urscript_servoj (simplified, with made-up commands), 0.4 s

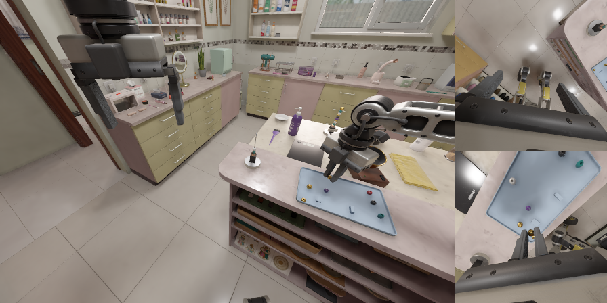R joints 110 72 -116 107 -87 81 -75, 402 -361 840, 0 0 -100, -95 -32 0, 13. L joints 128 32 -98 98 -57 98 -114, 389 110 1066, 0 0 -100, 0 -100 0, 110. Torso joints 310. Base. Camera 125 -9 1194, 77 -8 -64, -11 -99 0
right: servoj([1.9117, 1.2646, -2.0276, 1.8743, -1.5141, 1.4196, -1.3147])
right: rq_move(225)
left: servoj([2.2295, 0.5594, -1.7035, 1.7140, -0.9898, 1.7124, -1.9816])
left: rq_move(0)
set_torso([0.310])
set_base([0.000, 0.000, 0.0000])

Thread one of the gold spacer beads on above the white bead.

right: servoj([1.8871, 0.9586, -1.9425, 1.6688, -1.4001, 1.4507, -1.1725])
right: rq_move(234)
